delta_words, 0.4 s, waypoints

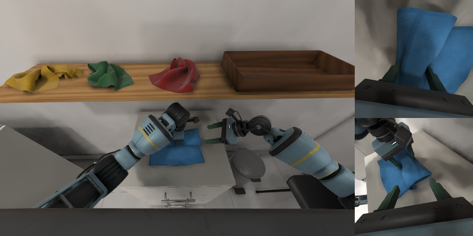R 151 482 319, -74 63 23, 30 1 95, 77. L 4 542 340, 1 99 13, 5 13 -99, 64. Base. Head 0 49. Camera 1323, 0 75 66, 100 0 0

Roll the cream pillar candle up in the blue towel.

R right 0 L up 2 away 4 close 10 B500500500 E500499
